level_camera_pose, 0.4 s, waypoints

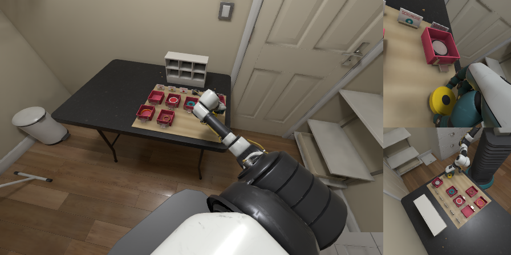R 158 596 560, 0 100 0, 67 0 74, 30, tips 15 15 124, 15 77 125, 6 44 63, -10 42 57, -22 41 52. Base. Head -40 49. Camera 1387, 3 79 61, 100 -4 0
R539649390500600500567500574030t500500500i500500500m500500500r500500500l500500500 B500500500 E500500

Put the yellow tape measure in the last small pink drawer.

R515646395500600500575500567015t500512498i501488498m500500499r500501500l501500500
